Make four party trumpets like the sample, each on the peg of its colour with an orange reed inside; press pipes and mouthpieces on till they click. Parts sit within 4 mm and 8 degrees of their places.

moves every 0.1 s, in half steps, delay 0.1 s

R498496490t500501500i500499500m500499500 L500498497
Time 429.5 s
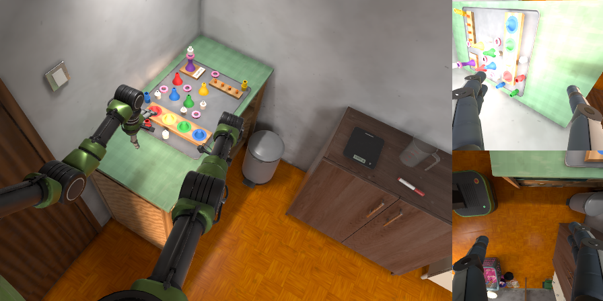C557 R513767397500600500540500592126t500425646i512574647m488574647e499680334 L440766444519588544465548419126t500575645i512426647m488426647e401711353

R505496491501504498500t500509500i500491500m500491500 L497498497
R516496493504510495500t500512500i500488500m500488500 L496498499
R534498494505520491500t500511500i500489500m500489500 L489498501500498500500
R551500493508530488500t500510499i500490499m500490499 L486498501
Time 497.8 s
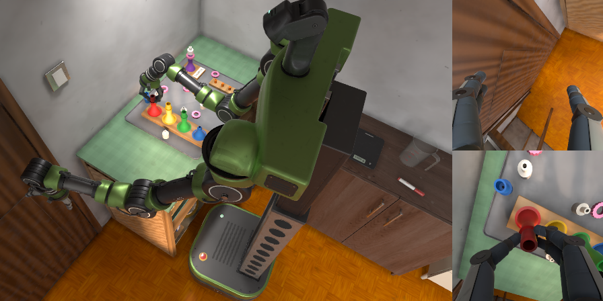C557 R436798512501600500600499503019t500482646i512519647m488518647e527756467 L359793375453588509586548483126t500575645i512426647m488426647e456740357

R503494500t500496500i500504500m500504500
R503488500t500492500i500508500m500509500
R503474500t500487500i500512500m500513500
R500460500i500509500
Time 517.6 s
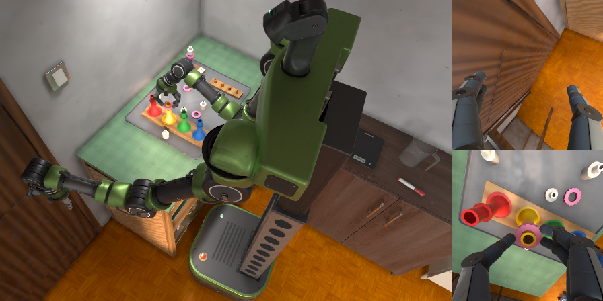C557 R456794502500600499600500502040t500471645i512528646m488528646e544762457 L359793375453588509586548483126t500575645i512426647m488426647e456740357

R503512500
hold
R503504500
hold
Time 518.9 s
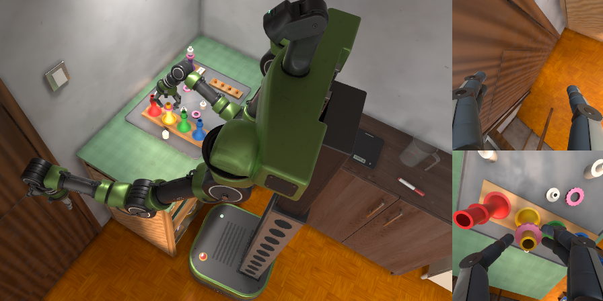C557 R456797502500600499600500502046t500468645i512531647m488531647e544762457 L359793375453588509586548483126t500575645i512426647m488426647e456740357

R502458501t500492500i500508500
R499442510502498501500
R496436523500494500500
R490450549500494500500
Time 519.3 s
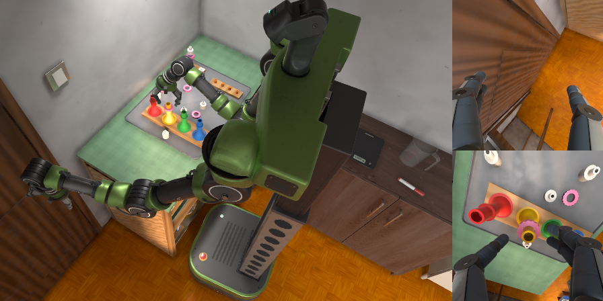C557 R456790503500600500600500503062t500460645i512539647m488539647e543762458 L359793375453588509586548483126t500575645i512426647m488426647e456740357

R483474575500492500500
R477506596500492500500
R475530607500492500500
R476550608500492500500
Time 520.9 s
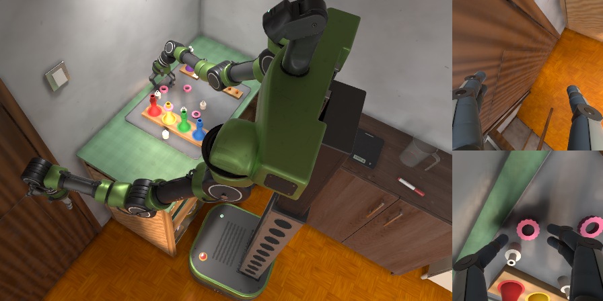C557 R443818554500600500598500520063t500459645i512539646m488540647e516738496 L359793376453588509586548483126t500575645i512426647m488426647e456740357

hold
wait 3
R501498496
hold
hold
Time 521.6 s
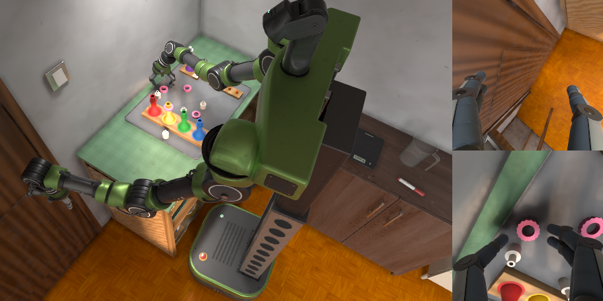C557 R443818554500600500598500520063t500459645i512539646m488540647e516738496 L359793376453588509586548483126t500575645i512426647m488426647e456740357

hold
R503512497500498500500t500504500i500496500m500496500
R504528495t500505500i500495500m500495500
R504532495t500505500i500495500m500495500
R503526497500500500500t500505500i500495500m500495500
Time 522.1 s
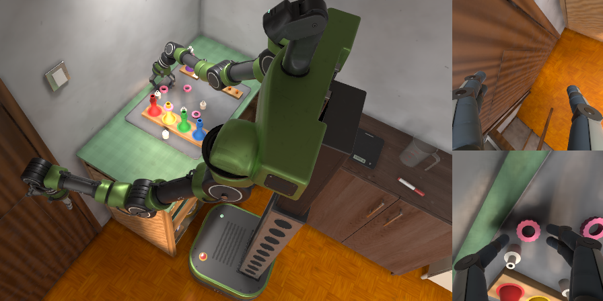C557 R443820554500600500598500520058t500462645i512537647m488537647e515737496 L359793376453588509586548483126t500575645i512426647m488426647e456740357

Rt500505500i500495500m500495500
Rt500505500i500495500m500495500
Rt500505500i500495500m500495500
Rt500505500i500495500m500495500
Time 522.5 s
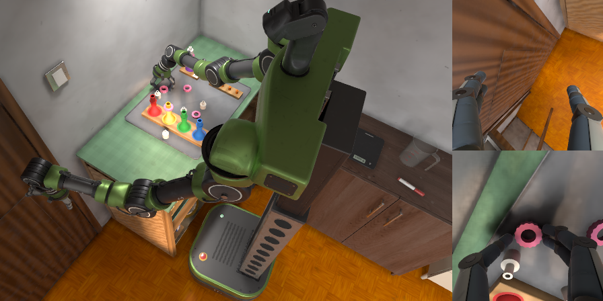C557 R443824554500600500598500520047t500468646i512531647m488532647e514735498 L359793376453588509586548483126t500575645i512426647m488426647e456740357

Rt500505500i500495500m500495500
R501492498t500502500i500499500m500495500
R501476496t500501500m500499500
R501456493t500504499i500497499m500497499
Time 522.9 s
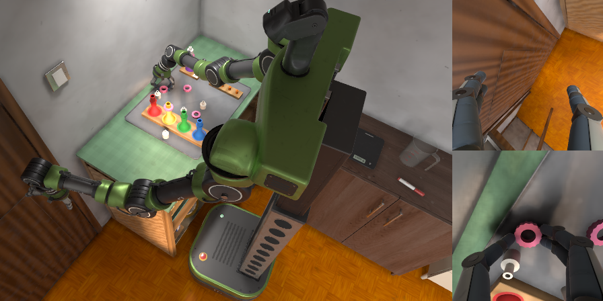C557 R443824554500600500598500520040t500471646i512528647m488527647e514735498 L359793376453588509586548483126t500575645i512426647m488426647e456740357

R499430476t500505499i500496499
R498412456
R495402438
R492400425
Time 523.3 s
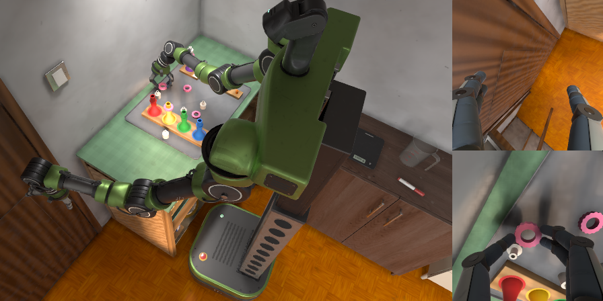C557 R442814551500600500598500521039t500472646i512528647m488527647e518741492 L359793376453588509586548483126t500575645i512426647m488426647e456740357

R490404416i500496499m500497499
R488408409
R488414403
R488420400t500505499
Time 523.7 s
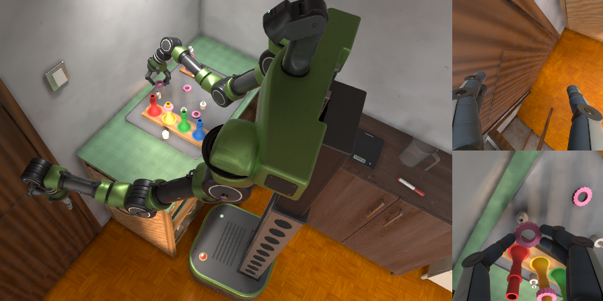C557 R441798538500600501598500520039t500472646i512528646m488527646e522748482 L359793375453588509586548483126t500575645i512426647m488426647e456740357

R489432399
R488446403
R490470416
R493494434
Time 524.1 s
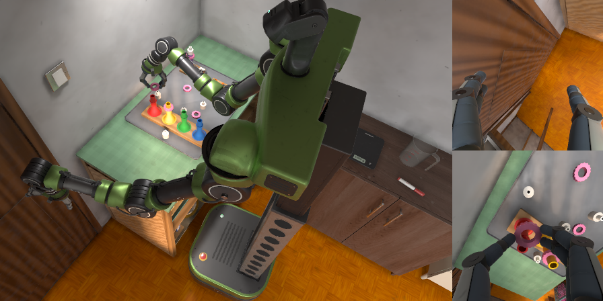C557 R438785521500600501598500520039t500472646i512528646m488527646e523752474 L359793375453588509586548483126t500575645i512426647m488426647e456740357

R497514458
R498526477
R499522492
R501512498
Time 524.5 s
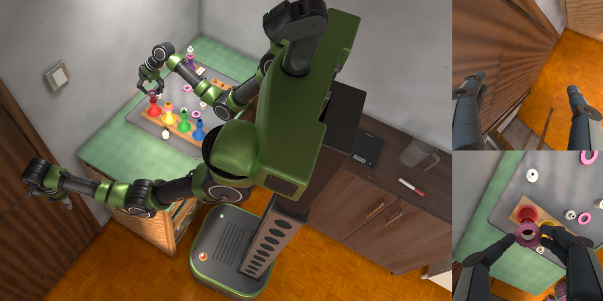C557 R437786512500600500598500520039t500472646i512528646m488527646e524754470 L359793375453588509586548483126t500575645i512426647m488426647e456740357

hold
hold
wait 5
R503500500
R502504501
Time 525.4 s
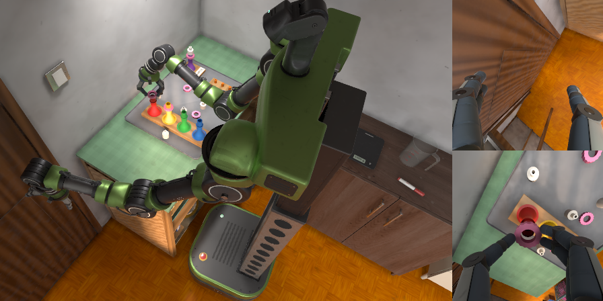C557 R437788512500600500598500520039t500472646i512528646m488527646e524754470 L359793375453588509586548483126t500575645i512426647m488426647e456740357

R502508501
R502510501
R503510500
R503512500
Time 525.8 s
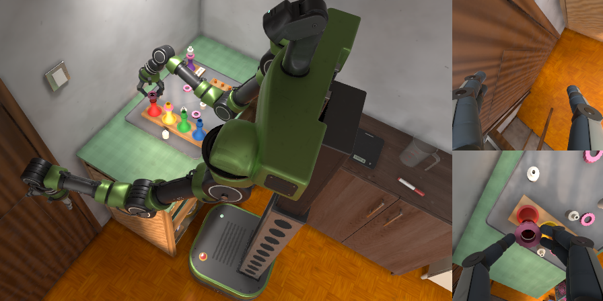C557 R436789512500600500598500520039t500472646i512528646m488527646e525754470 L359793375453588509586548483126t500575645i512426647m488426647e456740357

R503512500
R503512500
R503514500
R501514498
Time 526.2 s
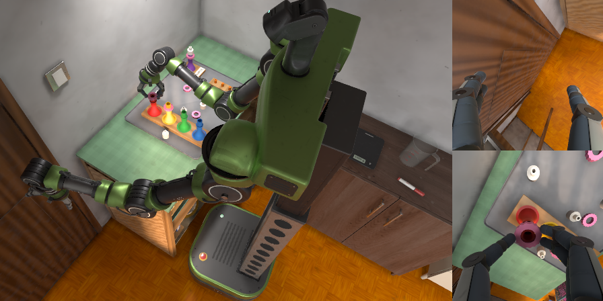C557 R437792512500600500598500520039t500472646i512528646m488527646e525754470 L359793375453588509586548483126t500575645i512426647m488426647e456740357

R501514498
R501512498
R504512498
R503512500
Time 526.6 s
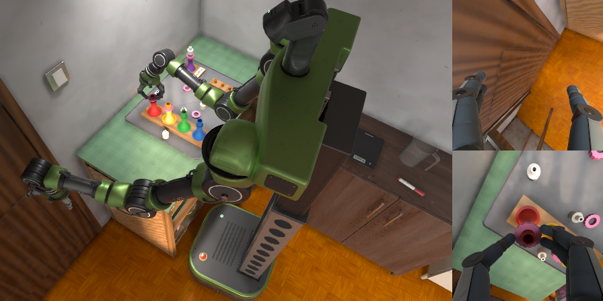C557 R436794512500600500598500520039t500472646i512528646m488527646e525754469 L359793375453588509586548483126t500575645i512426647m488426647e456740357

R503514500
R503512500
R503508500
hold
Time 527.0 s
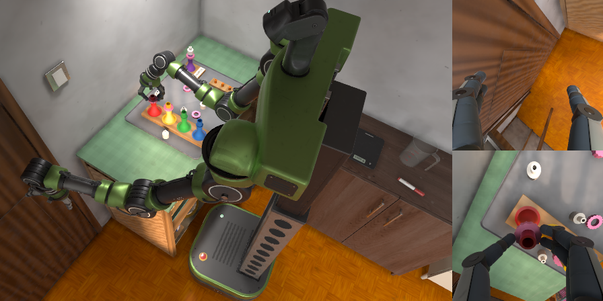C557 R437797512500600500598500520039t500472646i512528646m488527646e526755469 L359793375453588509586548483126t500575645i512426647m488426647e456740357

hold
hold
R501500498t500504499i500498500m500498500
Rt500501500i500499500m500499500
Rt500499500i500501500m500501500
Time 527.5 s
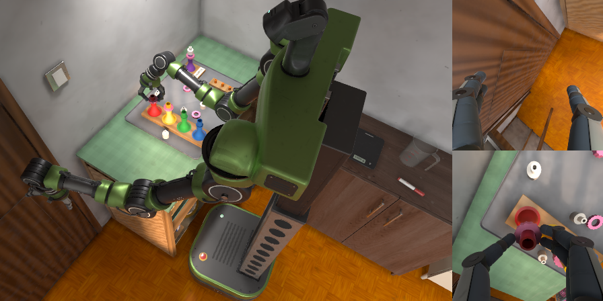C557 R437797512500600500598500520039t500472646i512528647m488527647e526755469 L359793375453588509586548483126t500575645i512426647m488426647e456740357

Rt500497500i500502500m500502500
R503496500t500496500i500504500m500504500
R503490500t500495500i500505500m500505500
R503474500t500490500i500510500m500510500
R503458503i500508500m500509500
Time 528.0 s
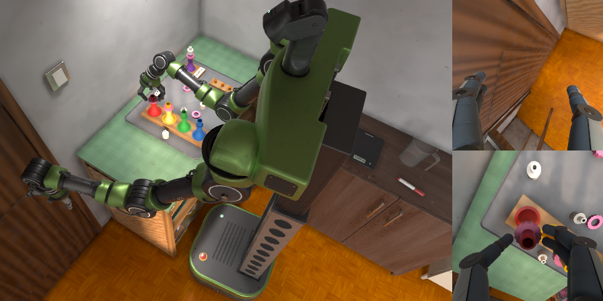C557 R437797512500600500598500520048t500467646i512532647m488532647e526755469 L359793375453588509586548483126t500575645i512426647m488426647e456740357

R512450513
R525454529
R546472554
R562490576
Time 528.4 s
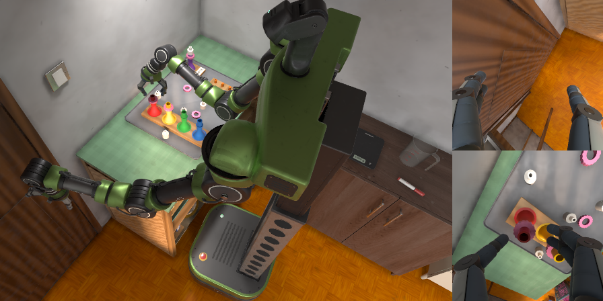C557 R439789515500600500598500520062t500460646i512539647m488539647e525754470 L359793375453588509586548483126t500575645i512426647m488426647e456740357

R574512592
R579526596
R579538596
R577544594
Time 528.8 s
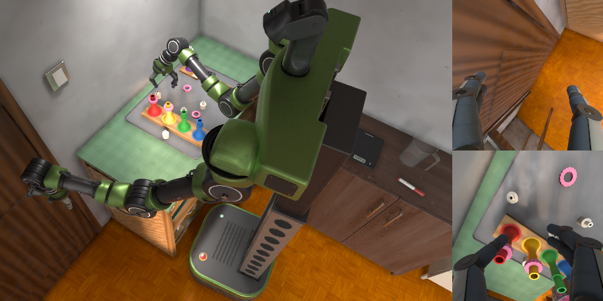C557 R451791530500600500598500520063t500460646i512539647m488539647e529754475 L359793376453588509586548483126t500575645i512426647m488426647e456740357

R576552593
R574558589
R571566586
R566570580
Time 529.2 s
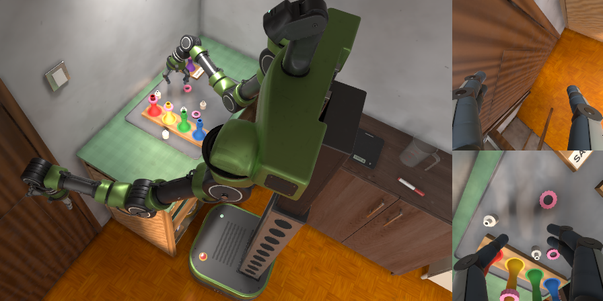C557 R464801546500600500598500520063t500460646i512539647m488539647e533754481 L359793376453588509586548483126t500575645i512426647m488426647e456740357

R557574566500502500500
R544570550
R528560532
R515548516
